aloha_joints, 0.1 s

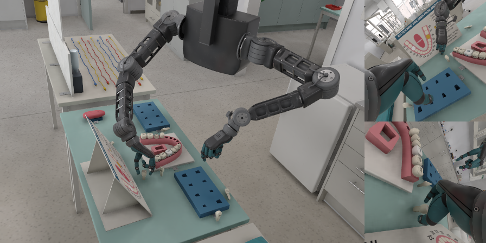R joints 52 15 -77 56 -77 49 64, 561 32 44, 39 27 -88, -58 82 0, 24, tips 15 20 124, 15 74 125, 6 43 74, -10 40 66. L joints 92 81 -125 129 -138 33 -139, 413 272 172, 0 1 -100, -87 49 0, 28, tips 15 -17 124, 15 -77 125, 6 -43 74, -10 -40 66. Torso joints 469. Base. Camera 1443 750 1082, -71 -44 -55, -58 81 9
[1.611, 1.419, -2.185, 2.246, -2.409, 0.572, -2.426, 0.29, 0.015, -0.017, 0.124, 0.015, -0.077, 0.125, 0.006, -0.043, 0.074, -0.010, -0.040, 0.066, 0.903, 0.256, -1.343, 0.981, -1.336, 0.863, 1.111, 0.25, 0.015, 0.020, 0.124, 0.015, 0.074, 0.125, 0.006, 0.043, 0.074, -0.010, 0.040, 0.066, 0.469, 0.000, 0.000, 0.000]

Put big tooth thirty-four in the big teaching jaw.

[1.611, 1.419, -2.185, 2.246, -2.409, 0.572, -2.426, 0.29, 0.015, -0.017, 0.124, 0.015, -0.077, 0.125, 0.006, -0.043, 0.074, -0.010, -0.040, 0.066, 0.904, 0.257, -1.344, 0.983, -1.337, 0.862, 1.112, 0.17, 0.015, 0.025, 0.124, 0.015, 0.070, 0.125, 0.006, 0.043, 0.074, -0.010, 0.040, 0.065, 0.469, 0.000, 0.000, 0.000]
